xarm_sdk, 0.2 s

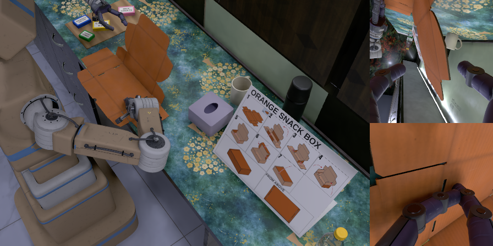R 359 -103 801, 15 64 -76, -10 77 63, 0, tips 0 27 136, 0 35 156. L 497 208 951, 16 -94 -30, 92 26 -31, 64, tips 0 41 146, 0 -40 147. Base. Camera -32 -1018 2006, 35 49 -80, 81 -58 0
right.set_servo_cartesian([358.5, -102.6, 801.1, 140.3, 10.5, 179.1])
right.set_gripper_position(0)
right.move_thumb(0.0, 27.1, 135.9)
right.move_index(0.0, 34.6, 156.0)
left.set_servo_cartesian([497.1, 207.5, 951.5, -134.1, 64.5, 148.6])
left.set_gripper_position(434)
left.move_thumb(0.0, 40.9, 146.1)
left.move_index(0.0, -40.1, 146.6)
base.move(0.0, 0.0, 0.0)

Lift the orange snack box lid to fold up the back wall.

right.set_servo_cartesian([357.7, -103.0, 800.3, 142.7, 10.1, 179.3])
right.move_thumb(0.0, 31.5, 131.9)
right.move_index(0.0, 0.7, 150.6)
left.set_servo_cartesian([484.7, 223.5, 944.9, -130.1, 62.2, 153.1])
left.set_gripper_position(439)
left.move_thumb(0.0, 40.8, 146.1)
left.move_index(0.0, -40.4, 146.7)
base.move(0.1, -0.2, 0.0)
